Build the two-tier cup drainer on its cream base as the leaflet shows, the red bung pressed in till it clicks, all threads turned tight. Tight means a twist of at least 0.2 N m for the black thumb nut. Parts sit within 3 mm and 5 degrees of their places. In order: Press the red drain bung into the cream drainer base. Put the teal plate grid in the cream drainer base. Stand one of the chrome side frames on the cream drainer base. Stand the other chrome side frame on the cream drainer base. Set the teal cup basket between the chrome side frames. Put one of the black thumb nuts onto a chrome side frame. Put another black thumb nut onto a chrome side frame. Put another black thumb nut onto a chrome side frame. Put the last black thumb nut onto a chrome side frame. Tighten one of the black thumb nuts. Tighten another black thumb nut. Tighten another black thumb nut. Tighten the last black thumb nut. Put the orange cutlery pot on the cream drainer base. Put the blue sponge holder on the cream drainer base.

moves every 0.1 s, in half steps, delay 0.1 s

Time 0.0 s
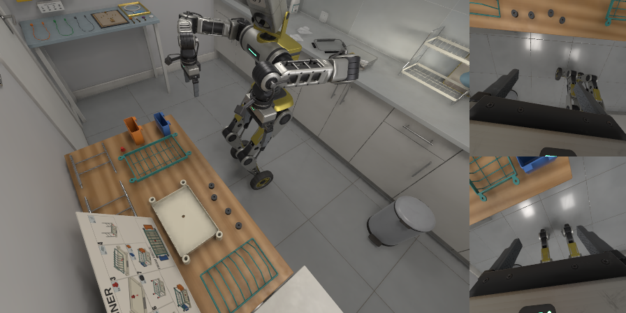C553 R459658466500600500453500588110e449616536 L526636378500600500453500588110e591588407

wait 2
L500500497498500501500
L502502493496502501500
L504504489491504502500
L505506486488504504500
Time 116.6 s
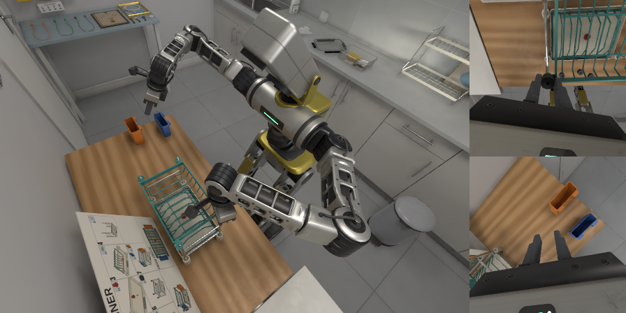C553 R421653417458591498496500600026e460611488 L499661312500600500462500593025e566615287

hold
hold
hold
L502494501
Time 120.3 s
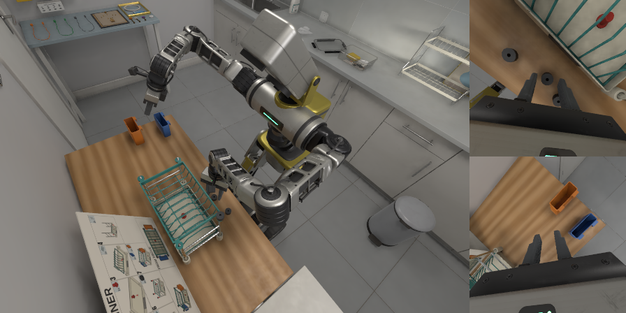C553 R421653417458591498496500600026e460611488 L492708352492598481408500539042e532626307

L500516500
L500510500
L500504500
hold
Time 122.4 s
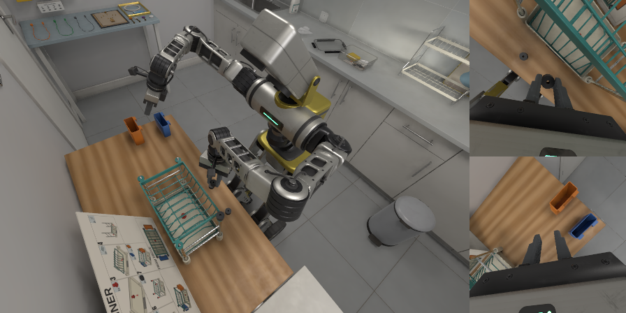C553 R421653417458591498496500600026e460611488 L491678351491598481408499539024e538610305

L492410476e526456498
L489424466e525468495
L485442454
L479460441
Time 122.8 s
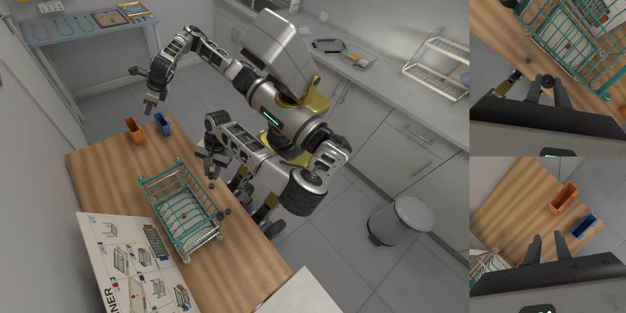C553 R421653417458591498496500600026e460611488 L490658346492598481408500539024e543601304

L476478428
L474490420
L473494415
L472494412
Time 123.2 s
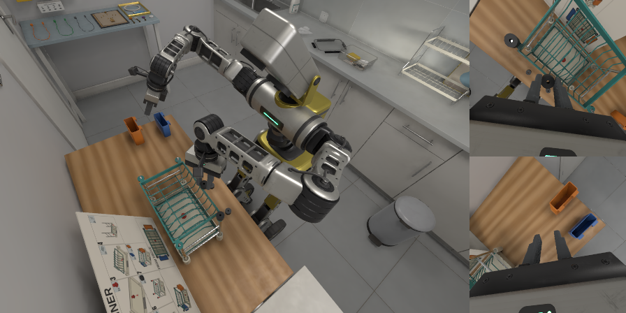C553 R421653417458591498496500600026e460611488 L485652331492598481408500539024e548602300

L472496412
L472496412
L472494419
L477496430
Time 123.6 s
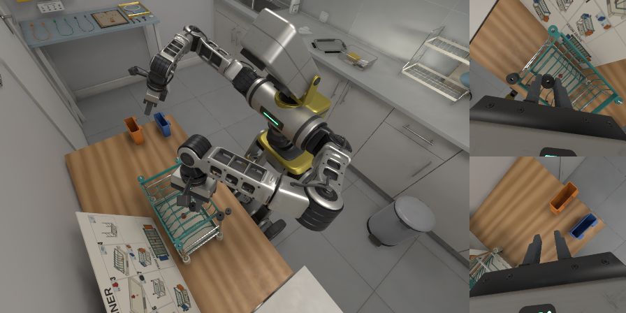C553 R421653417458591498496500600026e460611488 L478651312492598481408500539024e550605297

L481496442
L483496450
L484496458
L489498466
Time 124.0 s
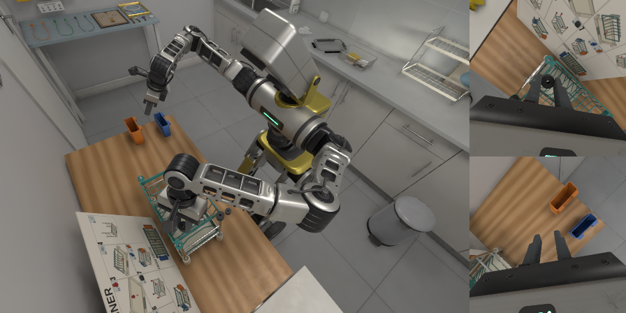C553 R421653417458591498496500600026e460611488 L474650298492598481408500539024e549606298

L492498473
L494498479
L494500487
L496500492
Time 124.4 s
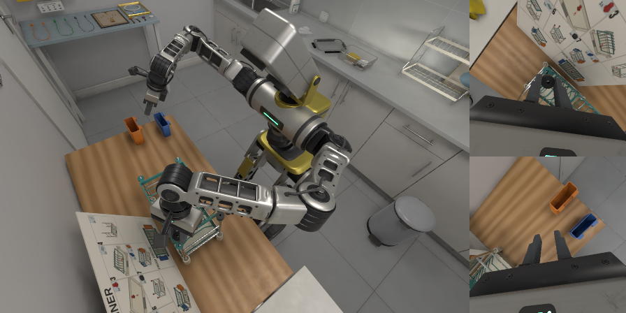C553 R421653417458591498496500600026e460611488 L472649292492598481408500539024e548607298

L498500496
hold
hold
L500508500
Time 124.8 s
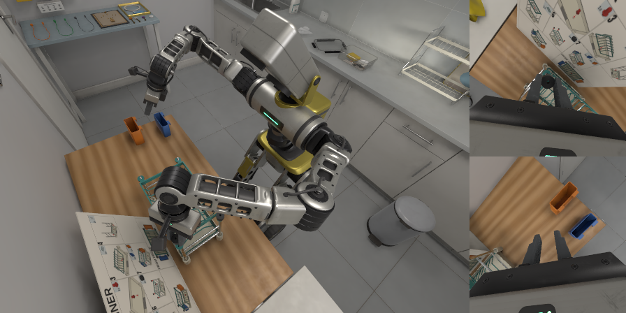C553 R421653417458591498496500600026e460611488 L471649291491598481408500539024e547607298

L500516500
L502528501
L502536501
L503534499
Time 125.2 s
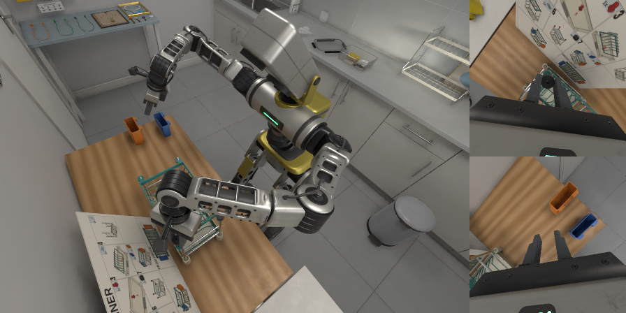C553 R421653417458591498496500600026e460611488 L471654291491598481408500539024e548609298

L503526499
L500520500
L499518502
L499514502501500498500
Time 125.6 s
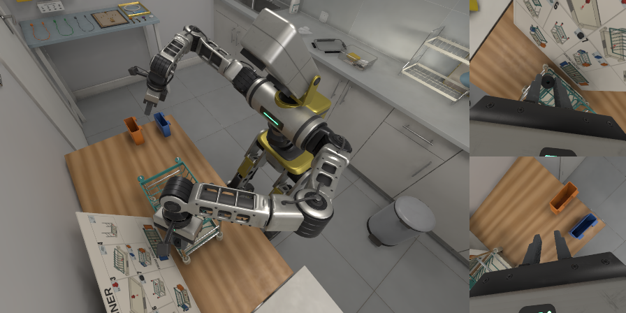C553 R421653417458591498496500600026e460611488 L472659291491598481408500539024e548611296

L500508500
hold
hold
L502502501500500500518
hold
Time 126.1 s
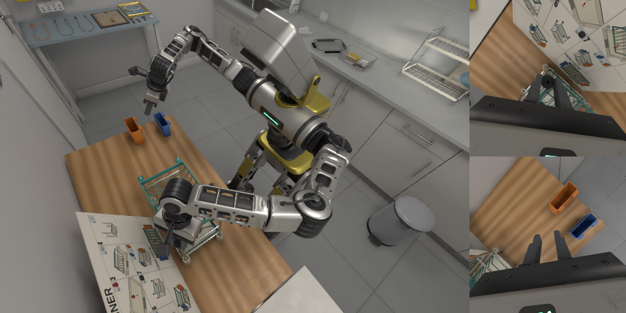C553 R421653417458591498496500600026e460611488 L471661291492598481408500539024e548612296

hold
hold
L500496500
L498488499
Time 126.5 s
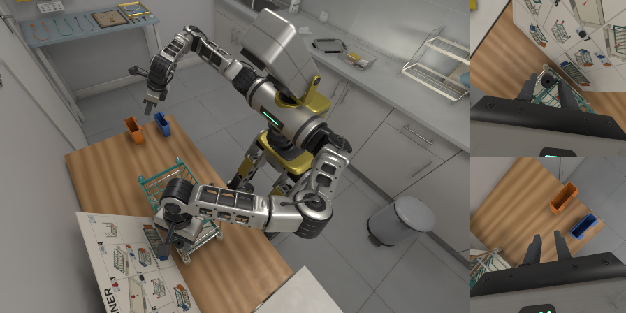C553 R421653417458591498496500600026e460611488 L472661291492598481408500539042e548612296

L500476500
L504462505e503476507
L513456516501502498500
L524458533504506498500
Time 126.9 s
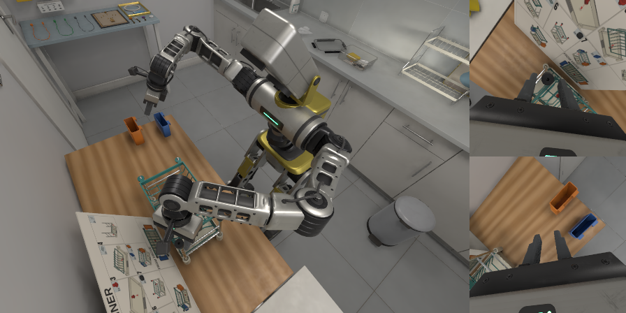C553 R421653417458591498496500600026e460611488 L472656291492598481408500539042e548610297

L536470548507508497500
L547484563508510496500
L554494570507510493500
L557498574507512493500
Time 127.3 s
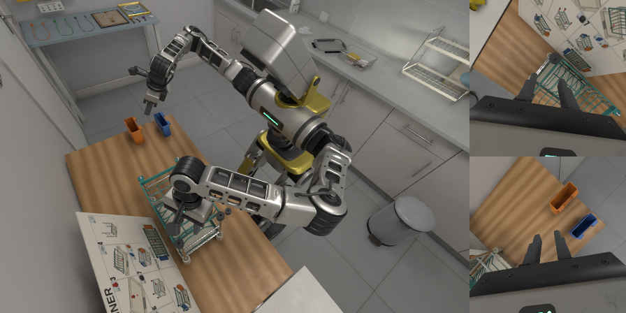C553 R421653417458591498496500600026e460611488 L479649301493599485410500545042e553606295

L557502574509512494500
L555504573511512495500
L553512569511510495500e520498492
L549524567509510494500e514500493
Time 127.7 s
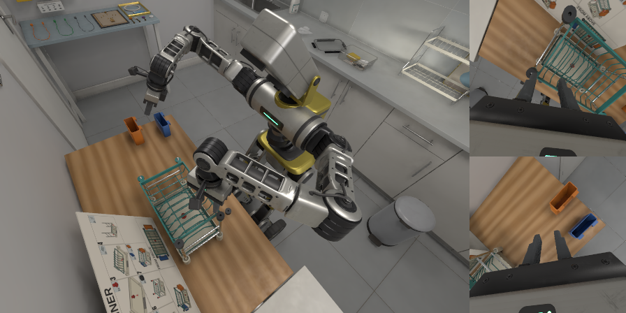C553 R421653417458591498496500600026e460611488 L492649317496600491415501553042e559605293

L545542559508510496500
L537564549507508497500
L529584539505506496500
L524596533505504496500
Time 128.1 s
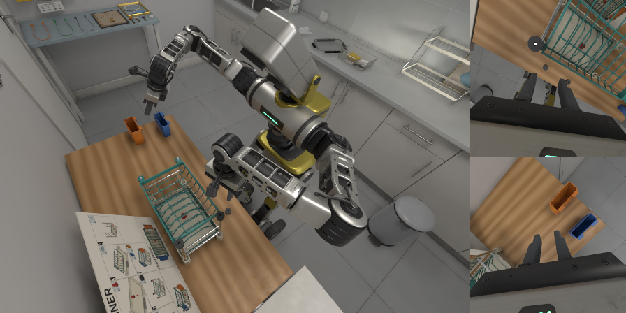C553 R421653417458591498496500600026e460611488 L502659330498600497419500558042e562608291

L520604528504504498500
L517608521503504499500e493546493
L512604515503502499500e491544496
L504596508e489546498
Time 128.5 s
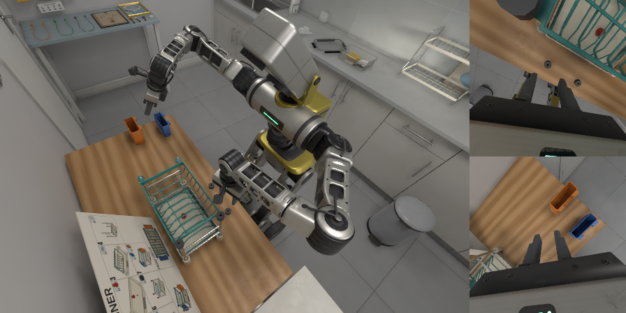C553 R421653417458591498496500600026e460611488 L506681336500600499421501561042e560618289

L502578504e491538499
L502552501
L500528500
hold
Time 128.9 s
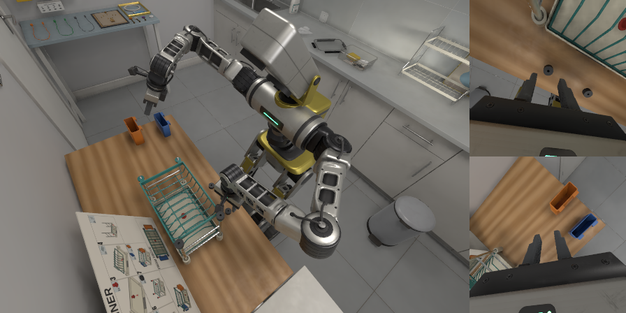C553 R421653417458591498496500600026e460611488 L507698337500600500421500561042e558626289

hold
hold
hold
L500508500
L500516500500502500500
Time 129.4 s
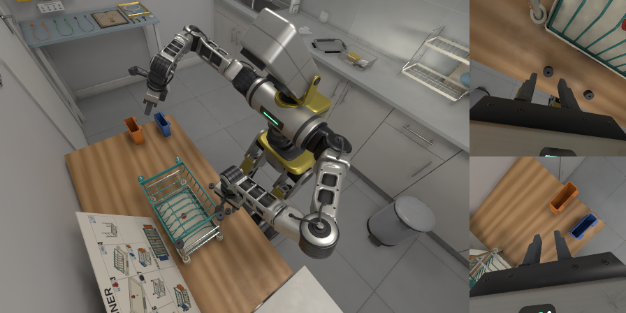C553 R421653417458591498496500600026e460611488 L507699337500600500421500561042e557627289

L499526502
L499534502
L499534502502500501500
L499530502
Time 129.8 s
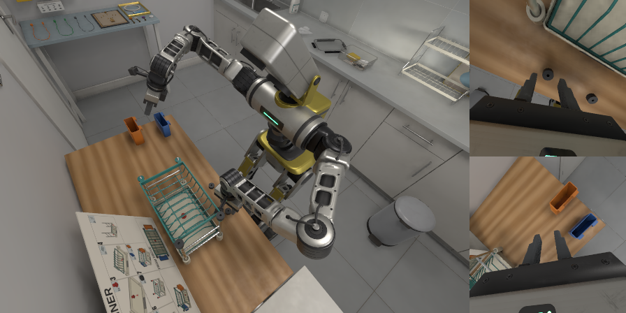C553 R421653417458591498496500600026e460611488 L507705338500600500421500562042e557630289

L500526500
L500522500
L500516500
L500510500
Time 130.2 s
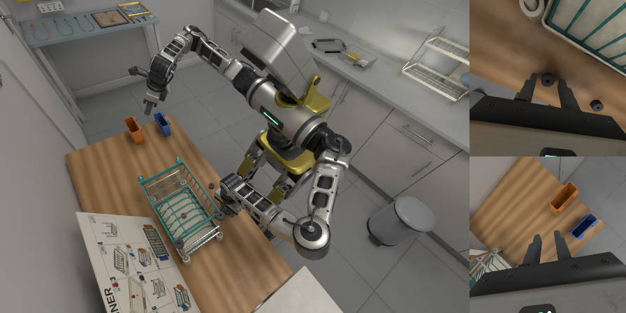C553 R421653417458591498496500600026e460611488 L507711338500600501421500562042e556634289

hold
hold
L500500500
hold
L500500500500500500460
L500500500500500500460
L500500500500500500460
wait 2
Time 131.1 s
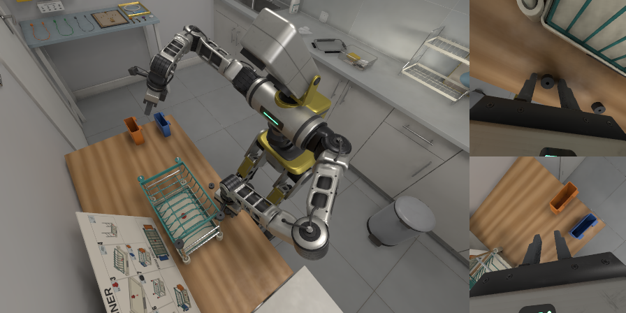C553 R421653417458591498496500600026e460611488 L507712338500600501421499562042e556634290

hold
L500500500500500500490
L500500500500500500490
L500500500500500500490
L500494500
L500484500
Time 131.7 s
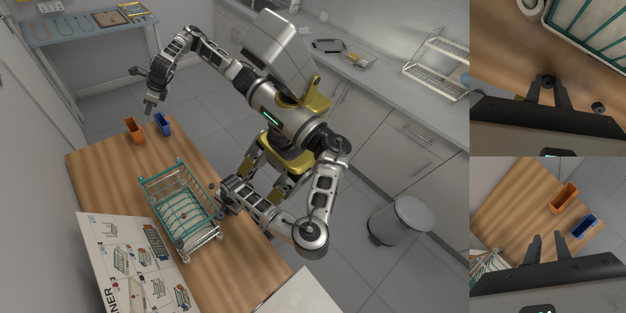C553 R421653417458591498496500600026e460611488 L507712338500600501421499562024e556634290

L500464500
L500448500
L500430500
L500414500
